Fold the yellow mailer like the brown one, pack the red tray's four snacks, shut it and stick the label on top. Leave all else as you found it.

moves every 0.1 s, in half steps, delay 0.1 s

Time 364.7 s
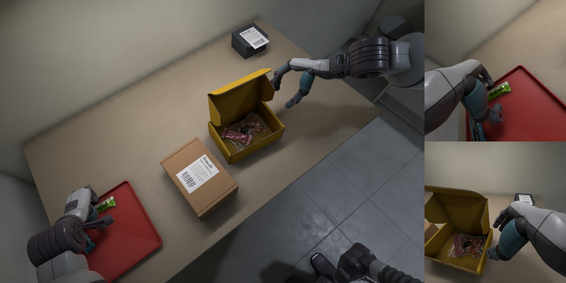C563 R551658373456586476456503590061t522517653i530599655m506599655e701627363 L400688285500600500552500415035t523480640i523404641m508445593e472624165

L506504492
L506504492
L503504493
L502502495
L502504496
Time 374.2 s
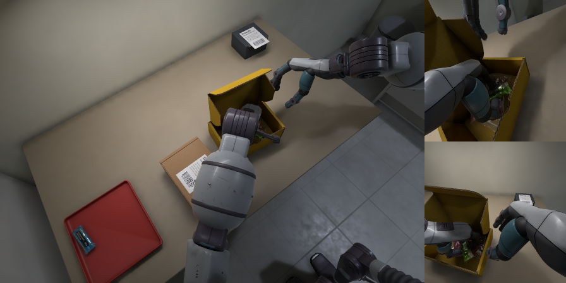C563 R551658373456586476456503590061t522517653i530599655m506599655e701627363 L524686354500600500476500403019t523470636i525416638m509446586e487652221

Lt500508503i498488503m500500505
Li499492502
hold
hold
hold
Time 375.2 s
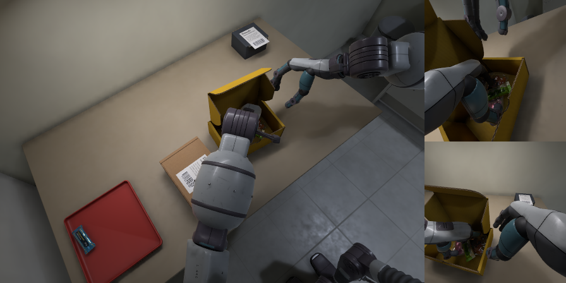C563 R551658373456586476456503590061t522517653i530599655m506599655e701627363 L524686354500600500476500403036t524480640i523402642m509446593e487652221

L501468498i500501500
L502432495i500502500
L500416476
L496424450
L488446424i500501499
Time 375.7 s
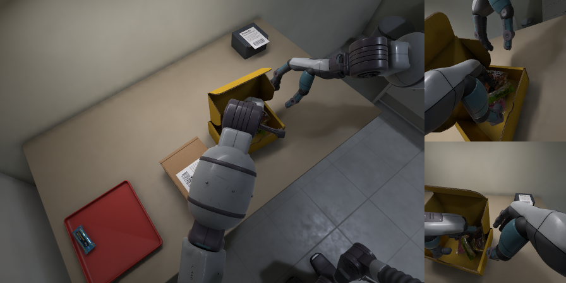C563 R551658373456586476456503590061t522517653i530599655m506599655e701627363 L524671349500600500476500403035t523480640i523404642m509446593e483647219

L479462407
L460478405
L440488411e468460397
L426496416
L420498420
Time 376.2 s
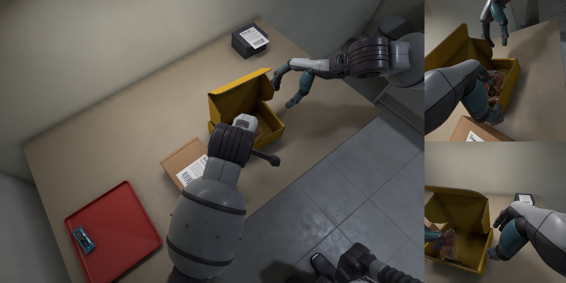C563 R551658373456586476456503590061t522517653i530599655m506599655e701627363 L512665326500600501476501403035t523480640i523404641m509446593e475639194

L417500422
L412498427500502500500i500499500
L410498433498506499500
L407498440498508499500
L401498446500512500500
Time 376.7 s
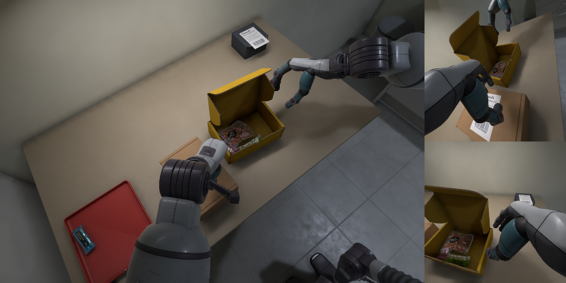C563 R551658373456586476456503590061t522517653i530599655m506599655e701627363 L492664309500600500473500404035t523480640i523403641m509446593e472629175

L399496452500514500500
L395496455500514500500
L397496455498514499500
L396496457498516499500
L395496456499516502500
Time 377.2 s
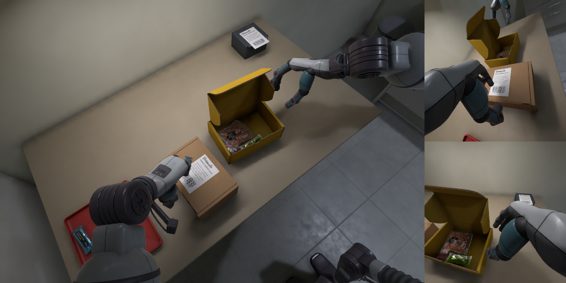C563 R551658373456586476456503590061t522517653i530599655m506599655e701627363 L463663295501600500460501409035t523480640i523403641m509446593e471618163

L395496456499516502500e495482498
L397496455499516502500e491484505
L397496455500514500500
L397496455498514499500
L397494455497516501500
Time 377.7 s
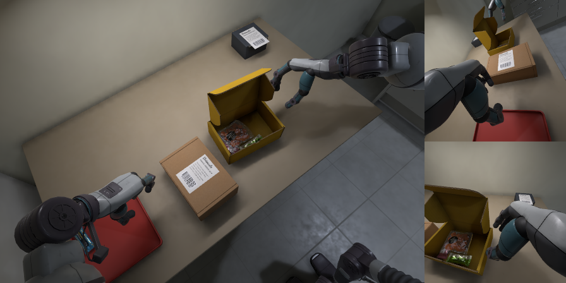C563 R551658373456586476456503590061t522517653i530599655m506599655e701628363 L435662283501600501447501415035t523480640i523403641m509446593e469616165

L397496455499516502500
L397498455499516502500
L396496457497514501500e485488552
L396496457497514503500
L395496456498516504500
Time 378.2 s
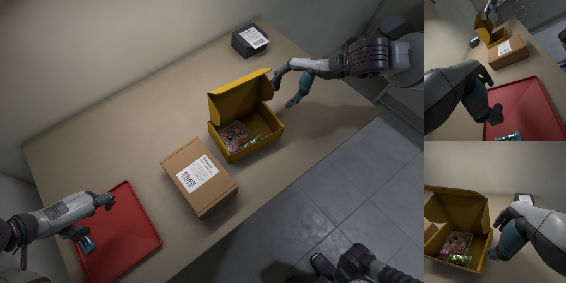C563 R551658373456587476456502590061t522517653i530599655m506599655e701628363 L411661273502600501437502422035t523480640i523403641m509446593e467615173

L408510460497514503500
L422524469497512503500
L450550479497508503500
L477570492
L495564498
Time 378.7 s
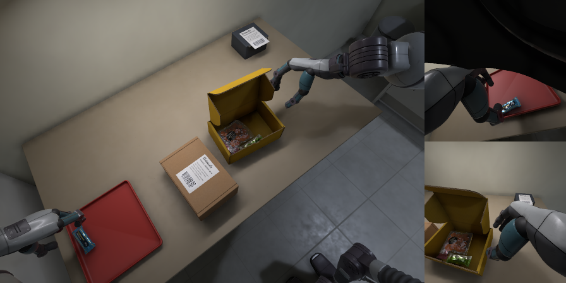C563 R551658373456587476456503590061t522517653i530599655m506599655e701627363 L392670264501600501429502430035t523480640i523403641m509446593e464613193

L499540502
L500516500
hold
hold
L500540500
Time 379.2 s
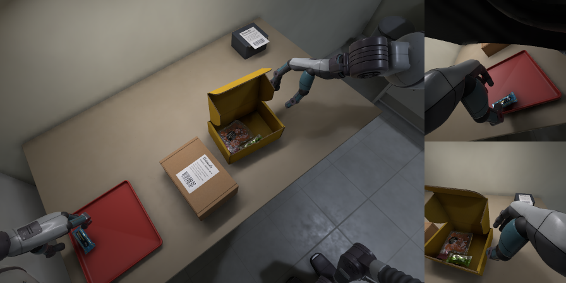C563 R551658373456586476456503590061t522517653i530599655m506599655e701627363 L392675265500600500429500430035t523480640i523403641m509446593e464615194

L500576500
L502574501
L499540502
L500514500
L503508499
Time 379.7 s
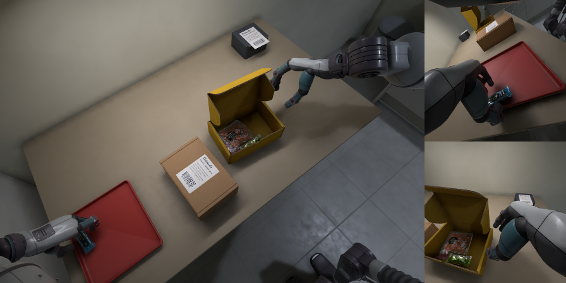C563 R551658373456586476456503590061t522517653i530599655m506599655e701627363 L392687264500600500429500429035t523480639i523403641m509446593e465619198

Lt500501501
hold
hold
L505506504
L508506506
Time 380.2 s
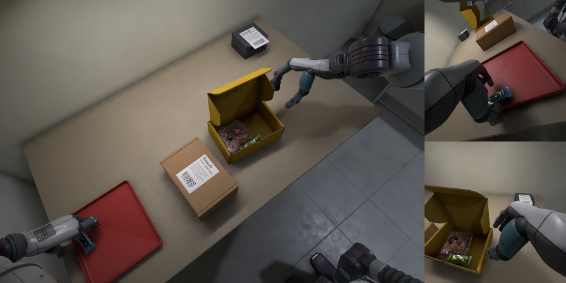C563 R551658373456586476456503590061t522517653i530599655m506599655e701627363 L392687265500600500429500429035t523480639i523403641m509446593e465619198

L509504509
L509504509
L509502509
L509502509
L506502507
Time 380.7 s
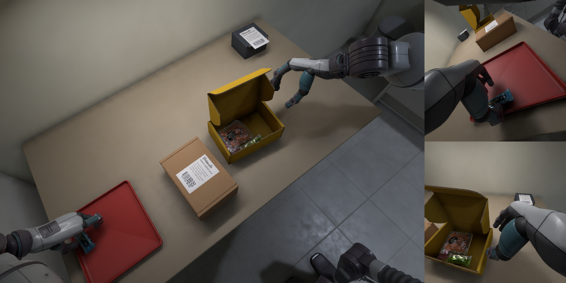C563 R551658373456586476456503590061t522517653i530599655m506599655e701627363 L394688267500600500429500430036t523481640i523403641m509446593e466621196

L506504507
L505506504
L505508504
hold
Lt500499499
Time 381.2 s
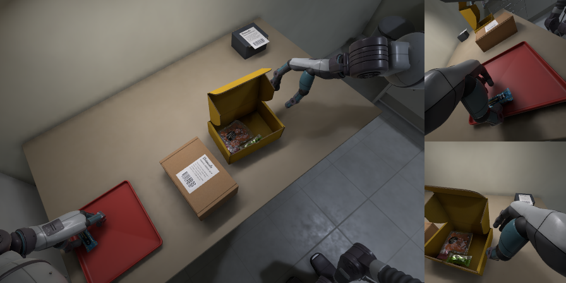C563 R551658373456586476456503590061t522517653i530599655m506599655e701627363 L395689268500600500429500430036t523481640i523403641m509446593e466622196

hold
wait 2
L504512502t501497494i501504494
L505522502t501495494i502505494
L507524503i501505495
L504520502t500497499i500505499
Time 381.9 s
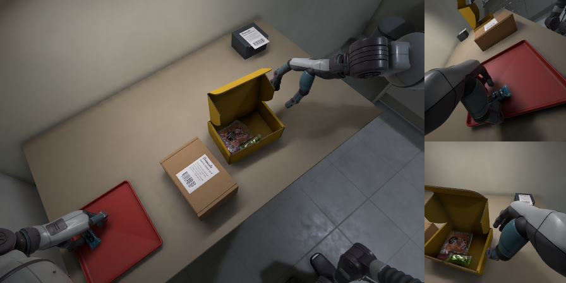C563 R551658373456586476456503590061t522517653i530599655m506599655e701627363 L396691269500600500429500429029t524476634i525408635m509446593e467622197

L502518501i500505500
L500518500t500498499i500505500
Lt500497499i501505500
Lt500496499i501505500
Lt500495500i501505500
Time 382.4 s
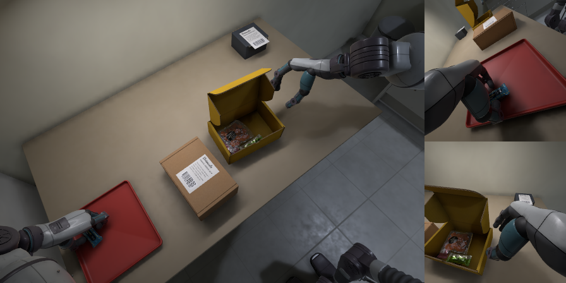C563 R551658373456586476456503590061t522517653i530599655m506599655e701627363 L396691269498600498429497429023t524474633i525415635m509446593e467623196

Lt500495500i500505500
Lt500495500i500505500
Lt500494499i500505500
Lt500498499i500502500
Lt500499499m500500499
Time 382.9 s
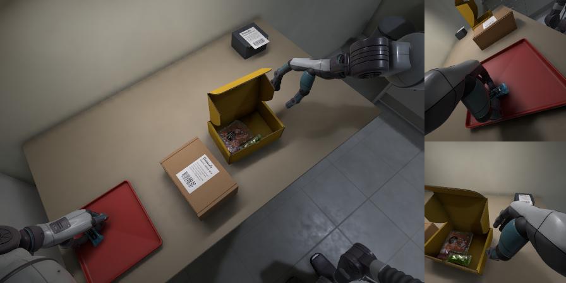C563 R551658373456586476456503590061t522517653i530599655m506599655e701627363 L397692269498600499429498429015t524469633i526421635m509446593e467623196

Lt500497499i501503498m500500496
Li501504498
Lm500500496
Lm500500496
Lm500500496
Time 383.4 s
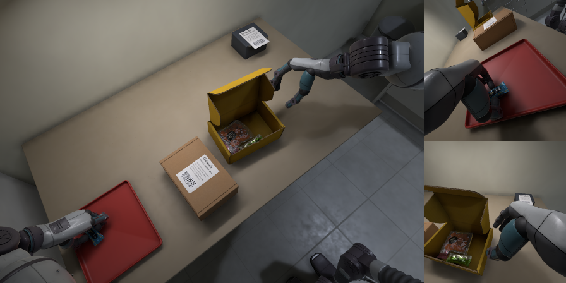C563 R551658373456586476456503590061t522517653i530599655m506599655e701627363 L397692269499600500429499429014t524468633i526420635m509446588e467623196

hold
L499502497m500500496
L499492497
L496474498m500500496
L498460499
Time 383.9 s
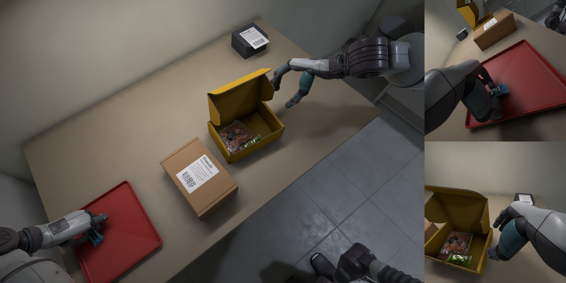C563 R550658373456587476456503590061t522517653i530599655m506599655e701627363 L396690269500600500429500429014t524468633i526420635m509445582e467623196

L500468500m500499497
hold
L500500500
hold
L500494500
